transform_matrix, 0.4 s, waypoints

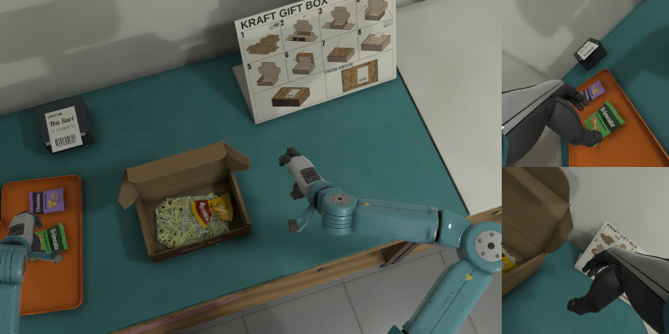R 596 -220 133, 28 13 -95, 96 -2 28, 62, tips 15 9 125, 21 85 125, 4 85 125. L 648 379 81, 0 -1 -100, -100 -4 0, 56, tips 15 -11 125, 21 -82 125, 4 -82 125. Base. Camera 180 9 1338, 36 -12 -93, -30 -95 0
right matrix: -0.021 0.960 0.279 0.596 0.991 -0.016 0.131 -0.220 0.130 0.280 -0.951 0.133; gripper: 0.062; thumb: 0.015 0.009 0.125; index: 0.021 0.085 0.125; middle: 0.004 0.085 0.125
left matrix: 0.037 -0.999 -0.004 0.648 -0.999 -0.037 -0.006 0.379 0.006 0.004 -1.000 0.081; gripper: 0.056; thumb: 0.015 -0.011 0.125; index: 0.021 -0.082 0.125; middle: 0.004 -0.082 0.125
base: 0.000 0.000 0.000

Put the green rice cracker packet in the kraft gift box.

right matrix: -0.021 0.960 0.279 0.597 0.991 -0.016 0.131 -0.220 0.130 0.280 -0.951 0.133; thumb: 0.015 0.008 0.125; index: 0.021 0.086 0.125
left matrix: 0.037 -0.999 -0.001 0.645 -0.999 -0.037 -0.003 0.380 0.003 0.001 -1.000 0.033; gripper: 0.057; thumb: 0.015 -0.011 0.124; index: 0.021 -0.083 0.125
